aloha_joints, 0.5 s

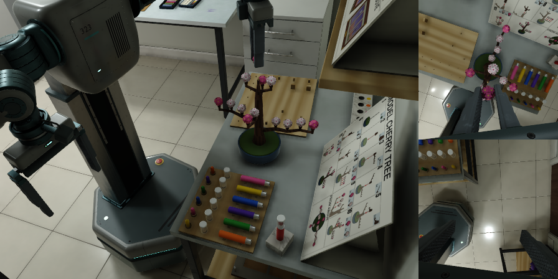R joints 97 80 -77 135 105 -103 57, 382 -400 288, 0 0 -100, 0 -100 0, 128. L joints 116 30 -99 102 113 -90 112, 569 119 362, 0 0 -100, 67 -74 0, 24. Torso joints 688. Camera 950 -576 868, -46 54 -71, 82 55 -11
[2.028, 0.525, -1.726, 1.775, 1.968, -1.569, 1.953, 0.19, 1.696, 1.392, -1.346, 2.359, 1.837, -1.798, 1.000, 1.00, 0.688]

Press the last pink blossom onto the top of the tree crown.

[2.011, 0.539, -1.733, 1.800, 1.943, -1.541, 1.962, 0.00, 1.697, 1.392, -1.345, 2.358, 1.837, -1.798, 1.000, 1.00, 0.688]
